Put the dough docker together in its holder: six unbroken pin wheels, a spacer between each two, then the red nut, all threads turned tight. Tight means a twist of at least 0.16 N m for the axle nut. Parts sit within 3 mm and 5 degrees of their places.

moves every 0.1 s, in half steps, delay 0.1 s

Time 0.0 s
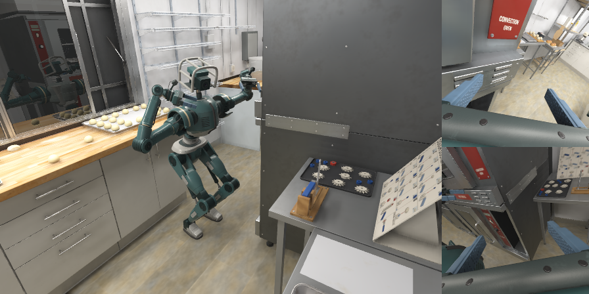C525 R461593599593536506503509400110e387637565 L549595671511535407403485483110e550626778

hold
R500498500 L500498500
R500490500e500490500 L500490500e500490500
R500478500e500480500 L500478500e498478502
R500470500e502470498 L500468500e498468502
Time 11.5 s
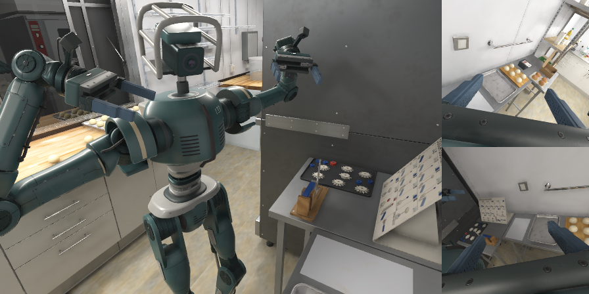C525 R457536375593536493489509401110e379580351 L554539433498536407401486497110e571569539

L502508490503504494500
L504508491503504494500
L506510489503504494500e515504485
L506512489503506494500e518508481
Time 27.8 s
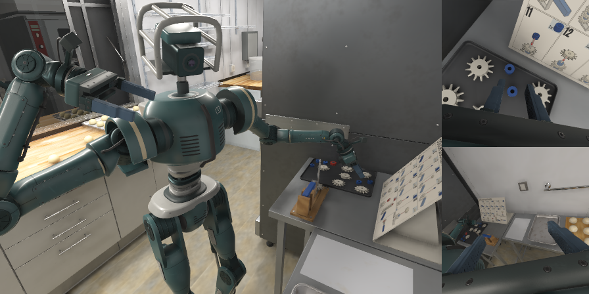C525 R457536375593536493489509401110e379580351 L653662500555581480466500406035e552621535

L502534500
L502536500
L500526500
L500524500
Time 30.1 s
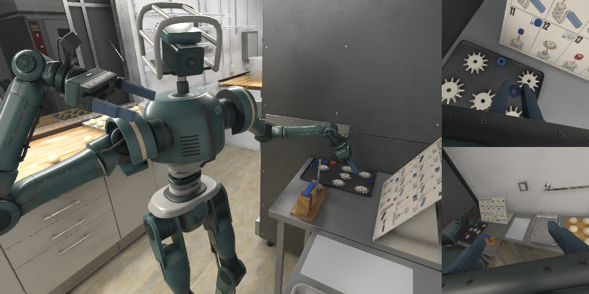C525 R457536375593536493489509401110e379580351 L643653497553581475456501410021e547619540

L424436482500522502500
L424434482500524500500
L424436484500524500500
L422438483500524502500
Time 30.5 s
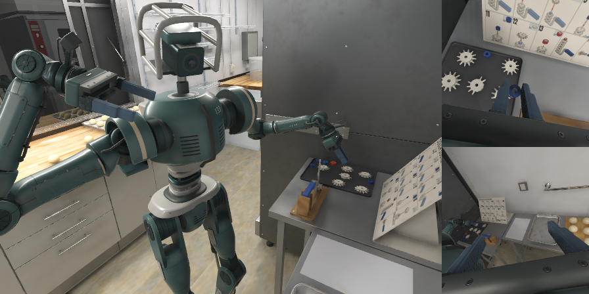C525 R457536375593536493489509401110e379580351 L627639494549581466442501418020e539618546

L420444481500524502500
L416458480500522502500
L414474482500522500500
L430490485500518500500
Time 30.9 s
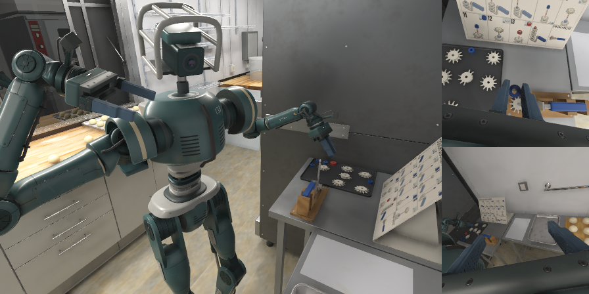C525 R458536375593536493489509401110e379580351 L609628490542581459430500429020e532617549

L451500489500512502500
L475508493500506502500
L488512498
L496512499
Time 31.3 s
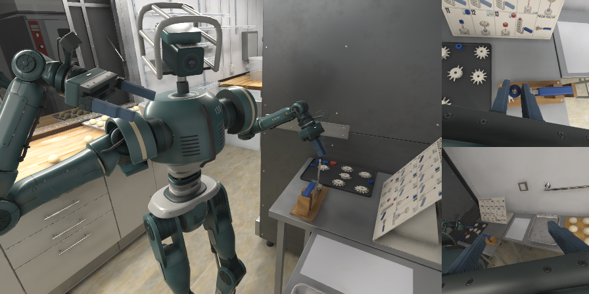C525 R457536375593536493489509401110e379580351 L600628488538581456425500434020e525619550

L498510500
hold
hold
hold
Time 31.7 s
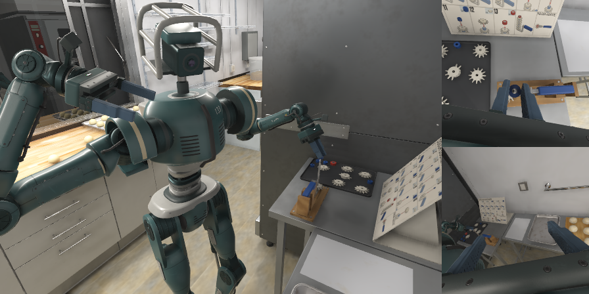C525 R457536375593536493489509401110e379580351 L600630488538581456425500434020e524619549

L500502500
L502508500
L502510500
L500510500
L500512500
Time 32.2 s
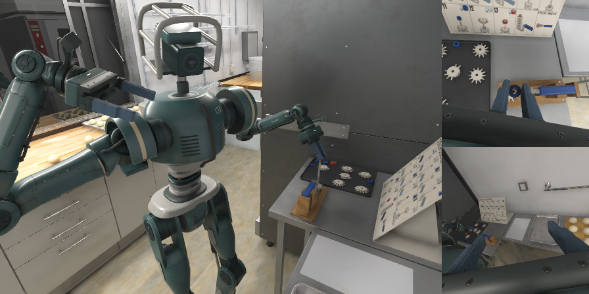C525 R457536375593536493489509401110e379580351 L600631488538581456425500434020e523620549

L500512500
L500512500
L500510500
L500510500
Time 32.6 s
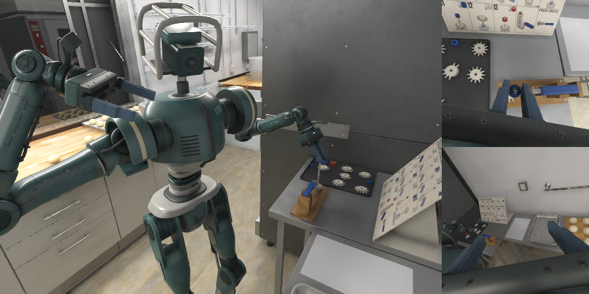C525 R457536375593536493489509401110e379580351 L600634488538581456424500434020e522620549

L500512500
L500510500
hold
hold
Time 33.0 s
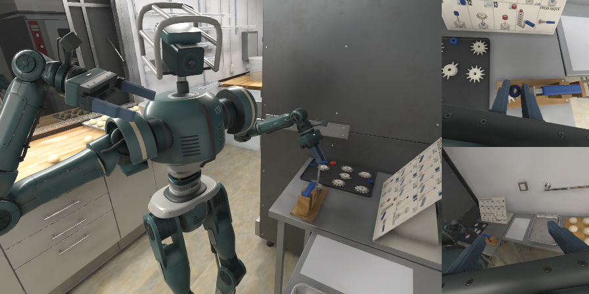C525 R457536375593536493489509401110e379580351 L600636488538581456425500434020e521621549

hold
L500526500
L500554500
L502574500
L502584500
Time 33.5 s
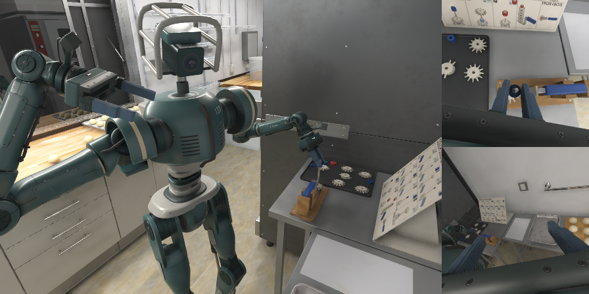C525 R457536375593536493489509401110e379580351 L600643488538581456424500435020e517623547

L500584500
L500578500
L500558500
L500536500
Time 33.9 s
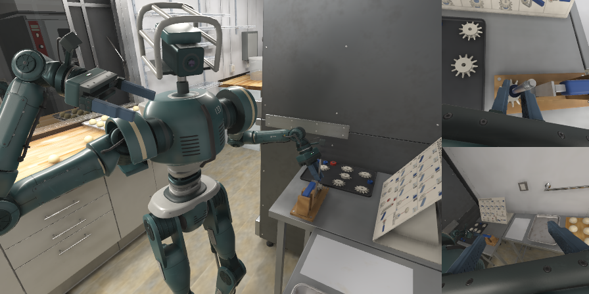C525 R457536375593536493489509401110e379580351 L600659488538581456424500435020e513626545

L500516500
hold
hold
hold
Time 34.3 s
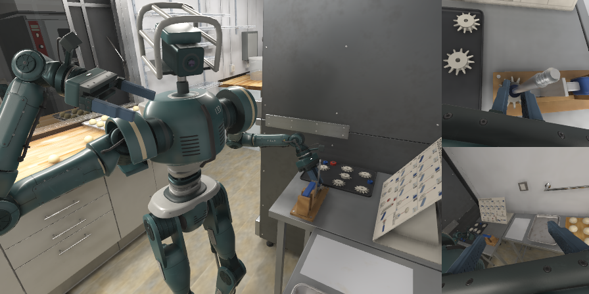C525 R457536375593536493489509401110e379580351 L600664488538581456424500435020e512627544

hold
L502500502
hold
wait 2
L502500500500500500514
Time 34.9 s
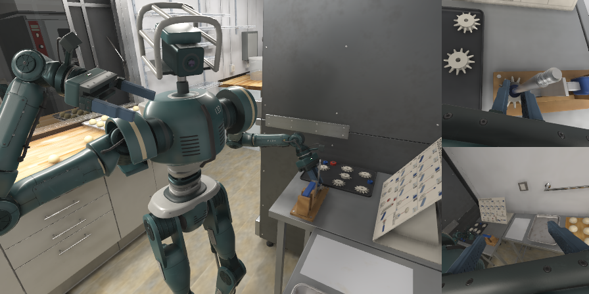C525 R457536375593536493489509401110e379580351 L600664488538581456424500435020e512627544

hold
hold
hold
L495488505500500500516
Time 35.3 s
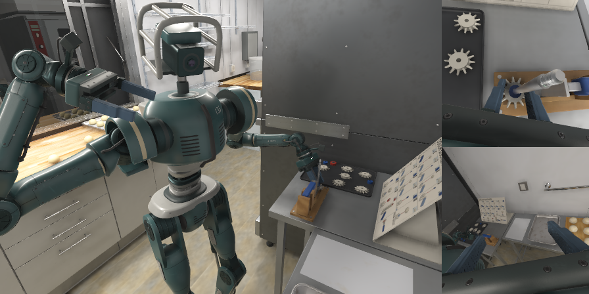C525 R457536375593536493489509401110e379580351 L600664488538581456424500435034e512627544

L487468516
L480452533
L480442553500502500500
L500458565500504500500
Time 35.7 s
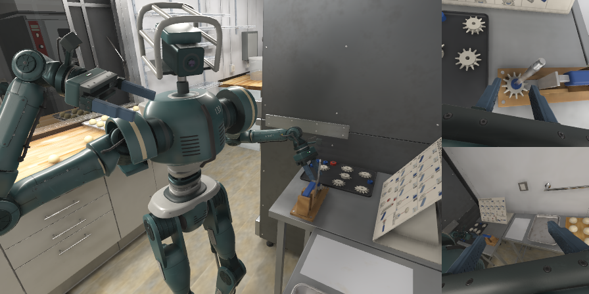C525 R457536375593536493489509401110e379580351 L597656493538581456424500435050e509624546

L535490564502506500500e522486512
L569518545502506502500
L591528515502506502500
L597530492502504500500
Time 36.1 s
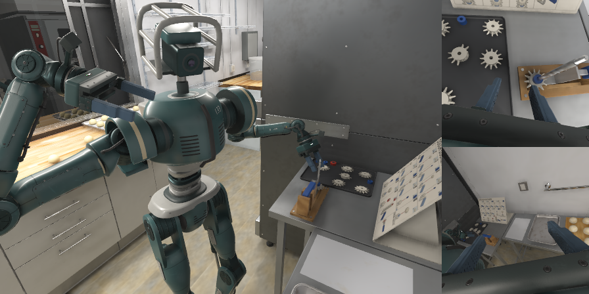C525 R457536375593536493489509401110e379580351 L607655504535582455422499438050e513621549

L599528482502504500500
L585524481502504500500
L566518484502502500500
L541512489
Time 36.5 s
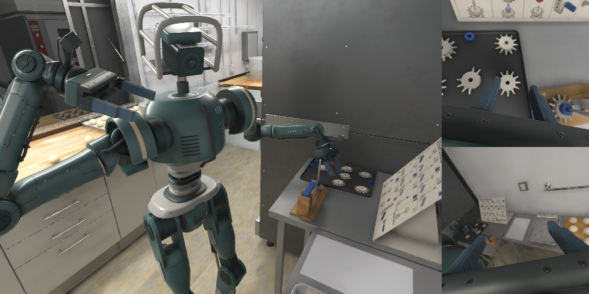C525 R458536375593536493489509401110e379580351 L627661501533583455419500441050e537619546

L517504495
hold
hold
hold
hold
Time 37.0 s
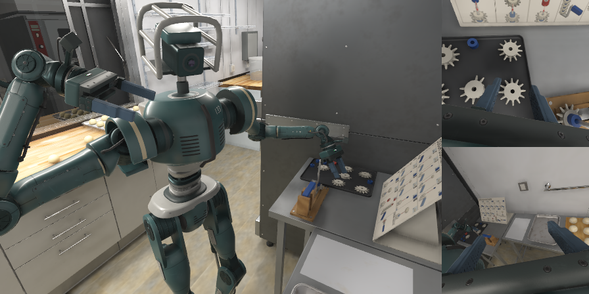C525 R457536375593536493489509401110e379580351 L629662500533583455419500441050e539619545

L498502500
L498502498500502500500
hold
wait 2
L500516502
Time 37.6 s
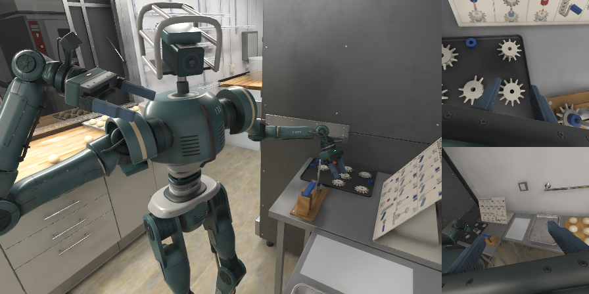C525 R457536375593536493489509401110e379580351 L629662500533583455419500441050e539619545

L502532502
L502534502
L500526500
L500522500
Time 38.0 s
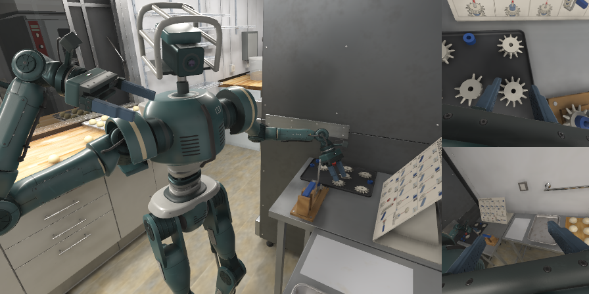C525 R458536375593536493489509401110e379580351 L629667500532583455419500441050e539620544

L500522500
L500514500
L500504500
hold
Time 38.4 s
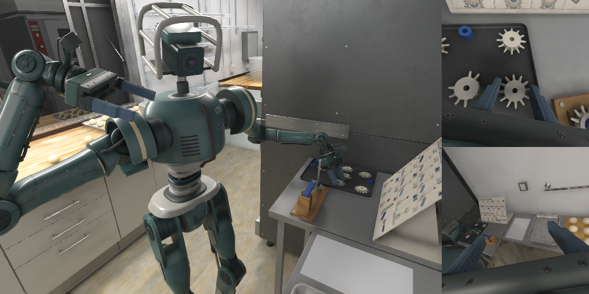C525 R458536375593536493489509401110e379580351 L629671500532583455419500441050e538622543

L500500500500500500460
L500500500500500500460
L500500500500500500460
L500500500500500500460
hold
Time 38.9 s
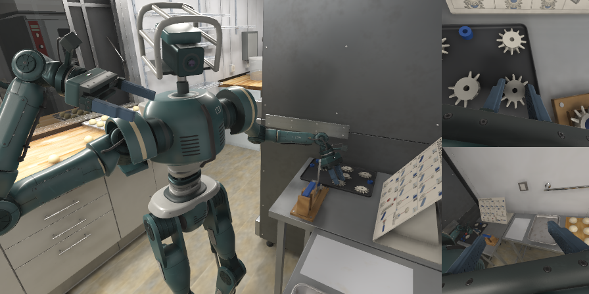C525 R457536375593536493489509401110e379580351 L629671500533583455419500441034e538622543

hold
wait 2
L498478500
L496454499
L489428494500498500500e493486513
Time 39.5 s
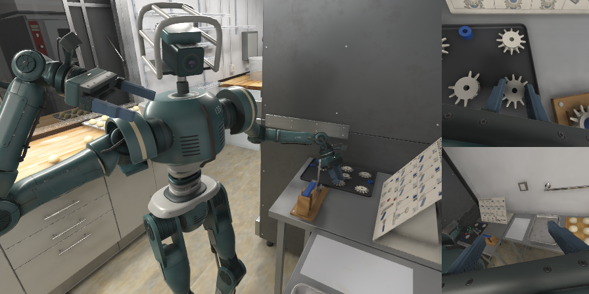C525 R458536375593536493489509401110e379580351 L629668500533583455419500441034e538620544

L478416490e489488514
L468412488500498500500
L462412485500496500500
L461412482
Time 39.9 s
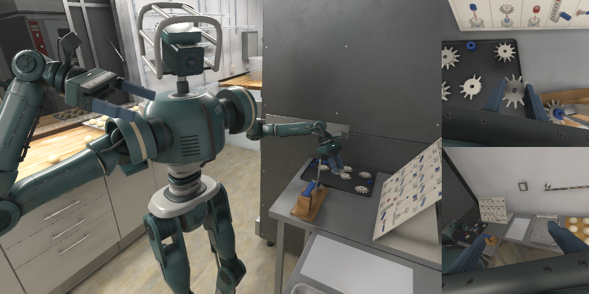C525 R457536375593536493489509401110e379580351 L625652498534583455420500440034e536618547

L459412482500496502500
L457414482
L453420479500496500500
L442444475500496500500
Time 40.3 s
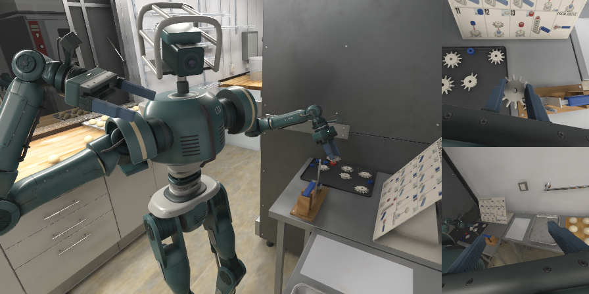C525 R457536375593536493489509401110e379580351 L615631494535583457422500437034e534615550

L432472471500496500500
L442494475
L459508482500498502500
L478514490
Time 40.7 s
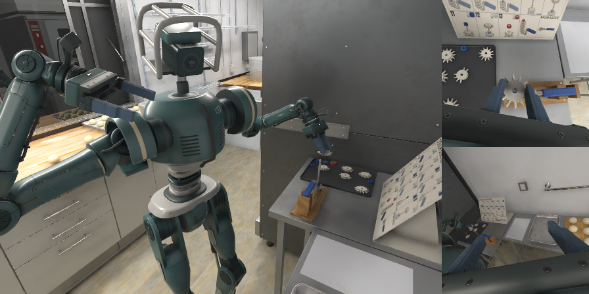C525 R457536375593536493489509401110e379580351 L603625489537583458424501435034e529616551

L489514494
L496514499
L500510500
hold
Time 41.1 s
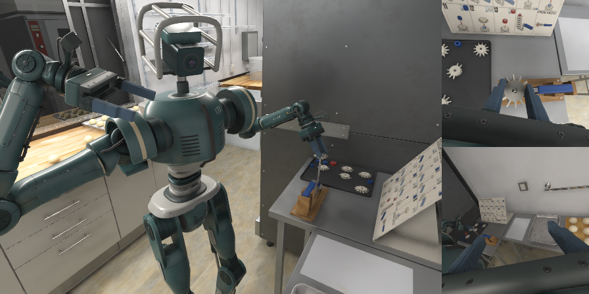C525 R457536375593536493489509401110e379580351 L600629488536583458424500435034e526617550

hold
L500500500
hold
L500502500
L500506500
L500508500
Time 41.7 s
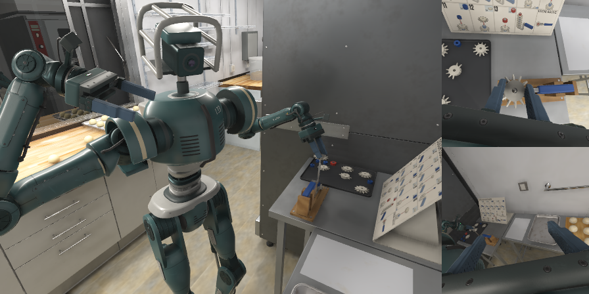C525 R457536375593536493489509401110e379580351 L600629488536583458424500435034e526618550

L500510500
L500512500
L500512502
L500510502
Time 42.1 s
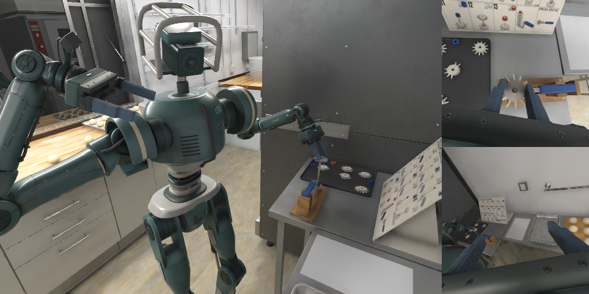C525 R457536375593536493489509401110e379580351 L600632488536583458424500435034e524618550

L500510500
L500512498
L500512500
L500510500
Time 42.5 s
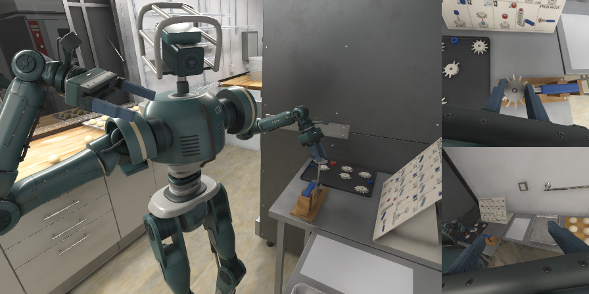C525 R457536375593536493489509401110e379580351 L600634488536583458424500435034e524619550

L500506500
hold
hold
L500524500
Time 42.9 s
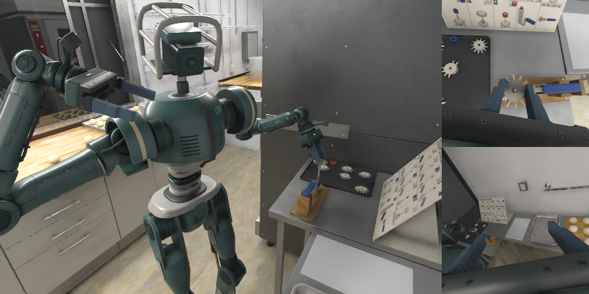C525 R457536375593536493489509401110e379580351 L600635488536583458424500435034e523619550

L500548500
L500568500
L502578500
L502578500
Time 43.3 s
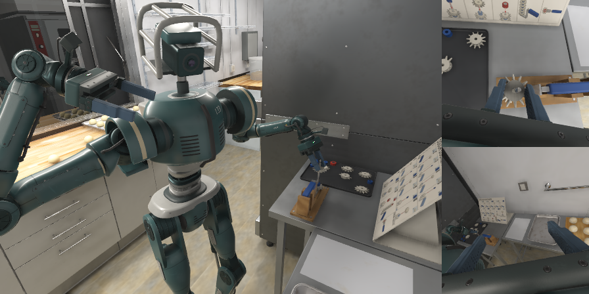C525 R457536375593536493489509401110e379580351 L600646488536583458424500435034e519621549

L500568502
L500550502
L502532500
L502516500
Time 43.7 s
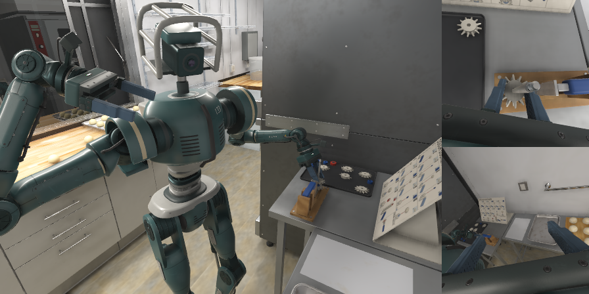C525 R457536375593536493489509401110e379580351 L600659488536583458424500435034e515624546

hold
hold
L500500500500500500514
hold
hold
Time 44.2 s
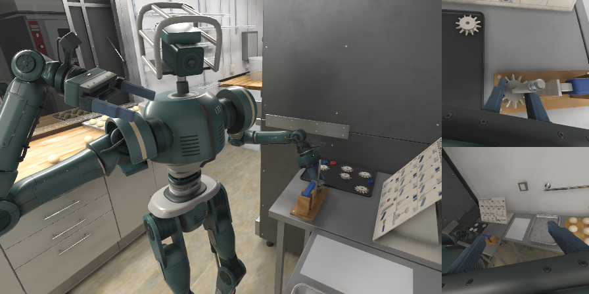C525 R457536375593536493489509401110e379580351 L600660488536583458424500435035e514625546

L500500500
L500496502
L492476511
L481456523500498500500
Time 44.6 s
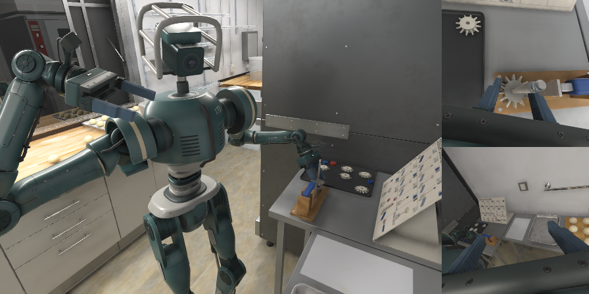C525 R457536375593536493489509401110e379580351 L600660488536583458424500435048e514625546

L471444543500494500500
L467448565500490500488
L484478583500480500500
L509510593500472500500
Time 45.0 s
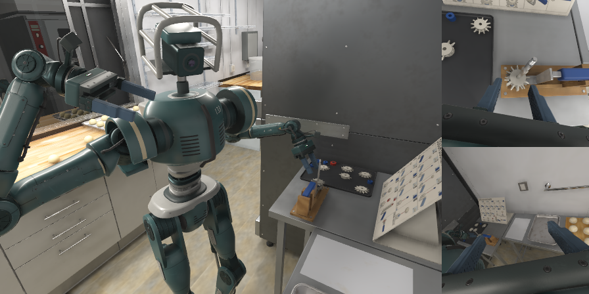C525 R457536375593536493489509401110e379580351 L595650497538583459427500432043e507621549

L533528598500472500500
L544532600500474500500
L551532599500474500500
L553532597500472500500
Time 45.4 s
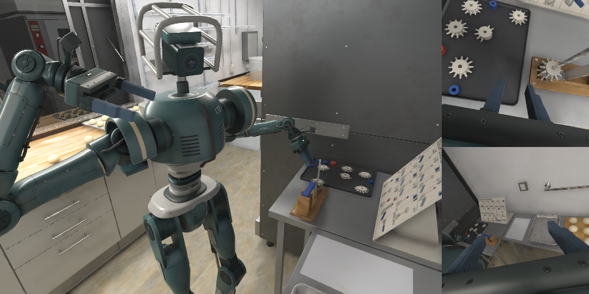C525 R457536375593536493489509401110e379580351 L601655520546583468444500417036e503621549

L553530597500472500500
L550530593502472500500
L541524575502478500500
L529516552500484500500
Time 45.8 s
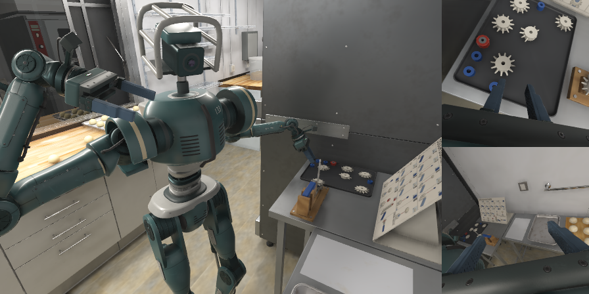C525 R457536375593536493489509401110e379580351 L611660538550583477459499409036e508621549

L515508527500490498500
L504502509
hold
hold
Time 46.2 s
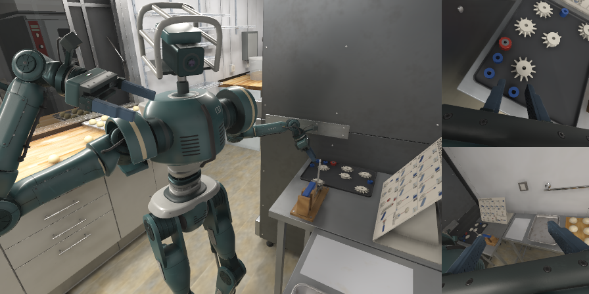C525 R457536375593536493489509401110e379580351 L614663546552583481466499406036e511621549

L498516498
L497532495
L498534498
L498526498
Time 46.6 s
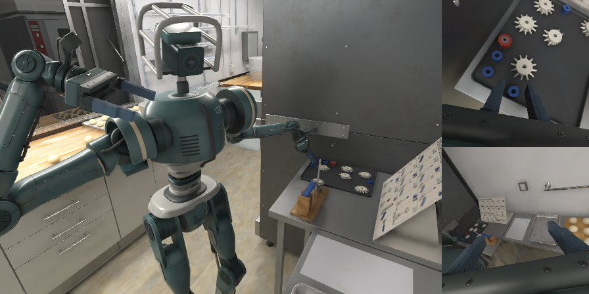C525 R457536375593536493489509401110e379580351 L614666545553583481467500406036e511622548

L500522500
L500520500
L500514500
hold
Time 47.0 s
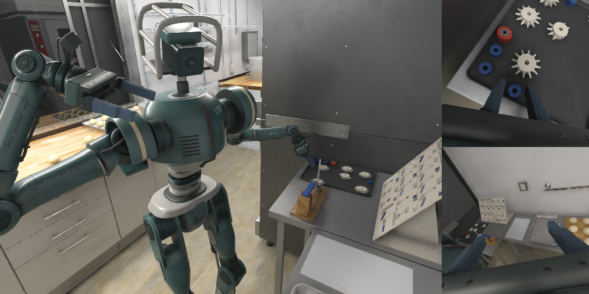C525 R457536375593536493489509401110e379580351 L614671545552583481466500406036e511624547

L500500500
L500500500500500500464
L500500500
hold
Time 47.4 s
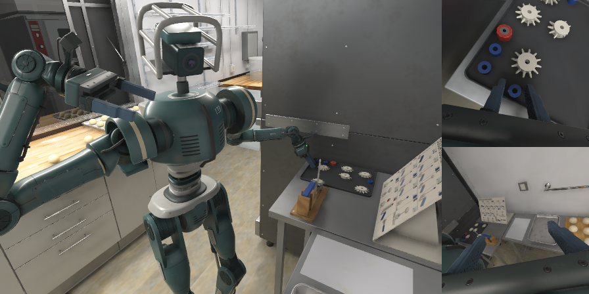C525 R457536375593536493489509401110e379580351 L614672545553583481466500406031e511624547

hold
hold
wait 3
L500498500
hold
